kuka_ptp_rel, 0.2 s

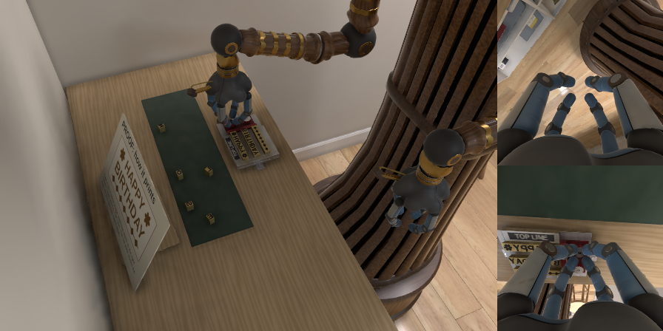R joints 4 -8 0 117 0 -110 132, 462 -265 864, 0 0 -100, -71 -70 0, 18, tips 0 -19 179, 18 0 179, 0 18 179, -19 0 179. L joints -5 -50 1 137 1 -87 94, 176 240 835, 0 0 -100, -1 -100 0, 34, tips 0 27 179, 27 0 179, 0 -27 178, -27 0 179. Torso joints 518. Base. Camera 826 638 1844, -27 -57 -78, -91 42 0

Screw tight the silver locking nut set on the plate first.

R: PTP_REL {A1 -1.63, A2 -0.01, A3 1.39, A4 0.01, A5 0.06, A6 -0.01, A7 -20.67}
R: GRIP(19.0)
L: GRIP(34.5)
